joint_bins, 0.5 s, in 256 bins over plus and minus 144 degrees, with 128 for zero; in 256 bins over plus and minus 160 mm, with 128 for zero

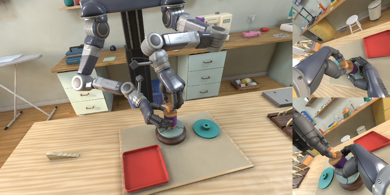R joints 52 33 -104 95 -29 -26 143, 529 27 105, 37 86 -34, 92 -40 0, 46, tips 16 17 124, 24 77 125, 6 78 125, -10 43 56, -22 41 51. L joints 13 77 -83 89 40 -100 93, 531 31 174, 0 -1 -100, -92 -40 1, 25, tips 15 -26 124, 24 -67 125, 6 -66 125, -10 -42 57, -22 -42 51. Torso joints 592. Base. Camera 979 -119 542, -82 11 -57, 20 97 -11

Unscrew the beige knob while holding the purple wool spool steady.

128 128 128 128 128 128 128 82 128 128 128 128 128 128 128 128 128 128 128 128 128 128 128 123 130 126 121 132 122 141 77 126 144 132 129 119 130 128 118 131 128 128 128 128 128 129 129 128 128 128
